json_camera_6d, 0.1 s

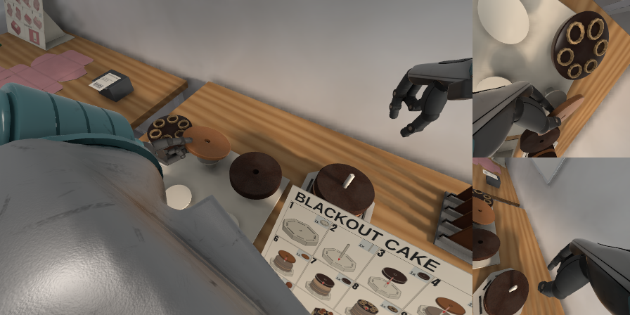R 295 -66 417, 0 61 79, -5 -79 61, 16, tips 15 25 125, 15 69 125, 7 43 75. L -136 -41 660, 88 -39 29, -1 -61 -79, 0, tips 15 -39 124, 15 -64 125, 7 -45 63. Base. Head 52 52. Camera 1485, 0 -61 -79
{"right": {"position": [0.295, -0.066, 0.417], "rotation": [-0.999, 0.039, -0.030, -0.050, -0.789, 0.612], "gripper": 0.016, "thumb": [0.015, 0.025, 0.125], "index": [0.015, 0.069, 0.125], "middle": [0.007, 0.043, 0.075]}, "left": {"position": [-0.136, -0.041, 0.660], "rotation": [-0.483, -0.690, 0.540, -0.011, -0.611, -0.791], "gripper": 0.000, "thumb": [0.015, -0.039, 0.124], "index": [0.015, -0.064, 0.125], "middle": [0.007, -0.045, 0.063]}, "base": [0.000, 0.000, 0.000], "head": [0.905, 0.909]}

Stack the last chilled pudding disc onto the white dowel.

{"right": {"position": [0.295, -0.066, 0.417], "rotation": [-0.999, 0.039, -0.030, -0.050, -0.790, 0.612], "gripper": 0.016, "thumb": [0.015, 0.025, 0.124], "index": [0.015, 0.069, 0.125], "middle": [0.007, 0.043, 0.075]}, "left": {"position": [-0.135, -0.046, 0.652], "rotation": [-0.482, -0.690, 0.540, -0.037, -0.600, -0.799], "gripper": 0.000, "thumb": [0.016, -0.047, 0.121], "index": [0.016, -0.056, 0.123], "middle": [0.007, -0.045, 0.063]}, "base": [0.000, 0.000, 0.000], "head": [0.904, 0.909]}
